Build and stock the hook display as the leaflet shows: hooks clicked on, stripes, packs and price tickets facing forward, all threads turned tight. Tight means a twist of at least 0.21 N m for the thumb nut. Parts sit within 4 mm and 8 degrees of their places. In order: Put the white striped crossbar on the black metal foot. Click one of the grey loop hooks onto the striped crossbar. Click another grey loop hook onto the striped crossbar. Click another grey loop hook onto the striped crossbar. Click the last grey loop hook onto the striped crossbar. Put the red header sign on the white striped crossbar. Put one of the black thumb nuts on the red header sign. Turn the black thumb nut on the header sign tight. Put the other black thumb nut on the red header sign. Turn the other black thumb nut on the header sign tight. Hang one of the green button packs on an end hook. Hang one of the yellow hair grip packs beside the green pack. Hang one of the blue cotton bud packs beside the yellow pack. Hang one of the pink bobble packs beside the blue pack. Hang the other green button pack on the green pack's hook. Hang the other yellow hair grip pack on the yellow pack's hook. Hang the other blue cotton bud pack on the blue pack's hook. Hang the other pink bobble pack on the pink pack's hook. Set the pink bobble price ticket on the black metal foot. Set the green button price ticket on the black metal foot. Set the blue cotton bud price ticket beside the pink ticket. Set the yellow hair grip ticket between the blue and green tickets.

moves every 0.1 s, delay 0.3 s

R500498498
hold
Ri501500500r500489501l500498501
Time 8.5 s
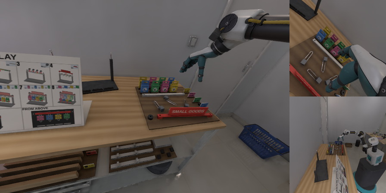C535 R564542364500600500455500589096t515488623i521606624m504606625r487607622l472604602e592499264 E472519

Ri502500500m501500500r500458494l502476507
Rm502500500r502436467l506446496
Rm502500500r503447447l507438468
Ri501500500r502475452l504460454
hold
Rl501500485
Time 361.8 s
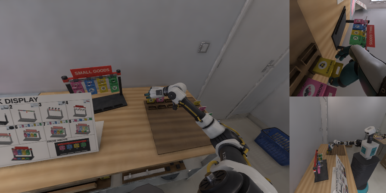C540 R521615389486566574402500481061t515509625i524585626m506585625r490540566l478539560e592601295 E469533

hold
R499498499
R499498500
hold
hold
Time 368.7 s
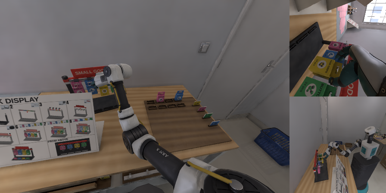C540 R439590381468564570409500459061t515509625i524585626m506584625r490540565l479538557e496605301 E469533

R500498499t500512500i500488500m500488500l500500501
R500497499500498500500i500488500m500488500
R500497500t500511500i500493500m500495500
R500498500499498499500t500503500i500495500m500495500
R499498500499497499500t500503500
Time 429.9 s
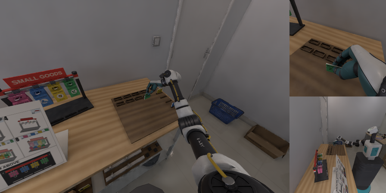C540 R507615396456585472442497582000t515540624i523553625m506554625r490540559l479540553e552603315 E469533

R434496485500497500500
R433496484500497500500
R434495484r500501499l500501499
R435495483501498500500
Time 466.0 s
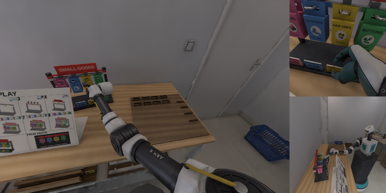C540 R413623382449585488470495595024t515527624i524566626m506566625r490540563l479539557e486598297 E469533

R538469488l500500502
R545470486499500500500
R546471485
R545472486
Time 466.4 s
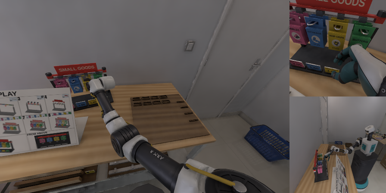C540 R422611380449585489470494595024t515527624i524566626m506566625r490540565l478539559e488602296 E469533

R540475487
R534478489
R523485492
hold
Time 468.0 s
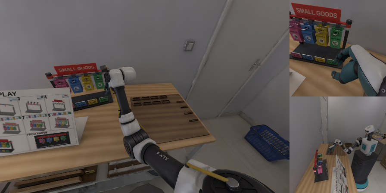C540 R446596373449585488470495595024t515527624i524566626m506566625r490540566l478539560e498609298 E469533

done
